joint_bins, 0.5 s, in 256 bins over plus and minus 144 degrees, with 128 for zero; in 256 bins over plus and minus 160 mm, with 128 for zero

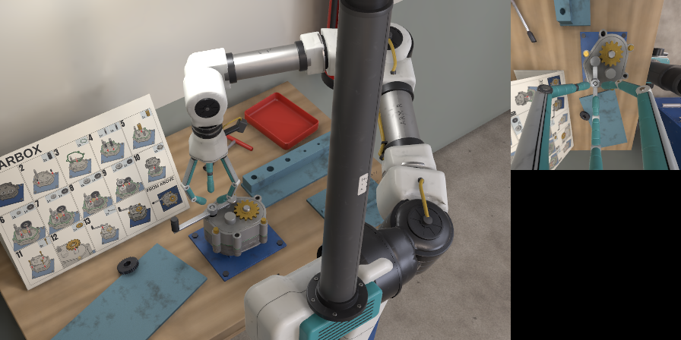R joints 109 35 -102 103 -78 84 94, 474 -61 172, 0 0 -100, -88 47 0, 27, tips 0 -20 199, 17 10 198, -17 10 198. Torso joints 321. Base. Camera -408 406 1342, 56 -37 -74, -54 -84 1

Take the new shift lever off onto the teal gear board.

126 128 127 128 126 126 128 46 128 128 128 127 127 128 129 127 127 128 128 128 128
